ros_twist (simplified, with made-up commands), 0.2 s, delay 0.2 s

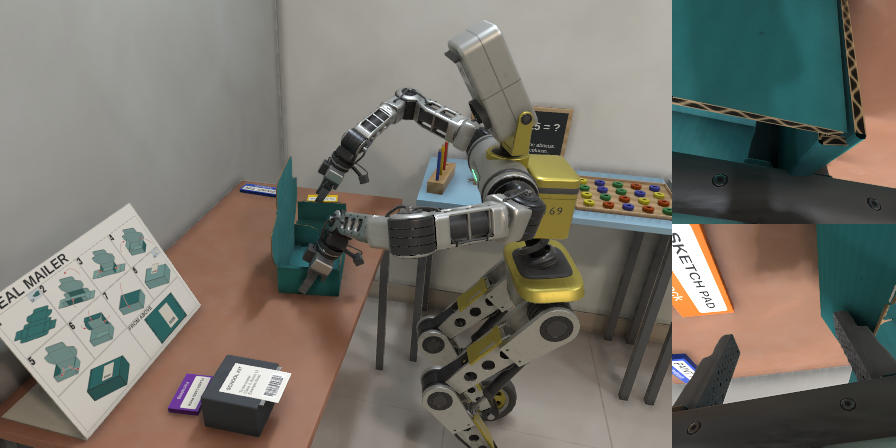R 532 -172 875, 50 -1 -87, 1 100 -1, 80. L 533 165 784, 48 0 -88, 0 100 0, 9. Base. Camera 361 1294 1565, 7 -88 -47, -100 -8 0

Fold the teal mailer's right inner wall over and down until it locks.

right_twist: {linear: {x: 0.003, y: 0.143, z: 0.001}, angular: {x: 0.00, y: 0.00, z: 0.00}}
right_gripper: {position: 0.080}
left_twist: {linear: {x: 0.000, y: 0.000, z: 0.000}, angular: {x: 0.00, y: 0.00, z: 0.00}}
left_gripper: {position: 0.006}
cmd_vel: {linear: {x: 0.000, y: 0.000}, angular: {z: 0.00}}
